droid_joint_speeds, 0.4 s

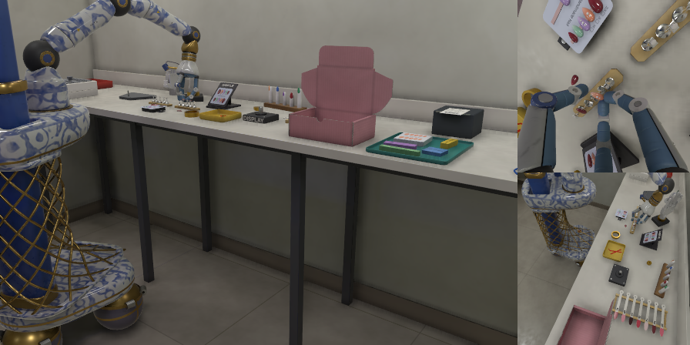R joints 33 52 -5 66 -3 75 -23, 474 -330 840, -26 6 -96, 94 -20 -27, 18, tips 0 -34 147, 8 4 147, -7 4 147. Torso joints 469. Base. Camera -1387 -1100 1153, 92 23 -30, 24 -97 -1

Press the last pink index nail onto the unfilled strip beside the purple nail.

[0.00, 0.01, -0.01, 0.00, 0.00, 0.00, 0.01, 0.88, 0.000, 0.000, 0.000, 0.000, 0.000, 0.000, 0.000, 0.000, 0.000, 0.000, 0.000, 0.000, 0.000]
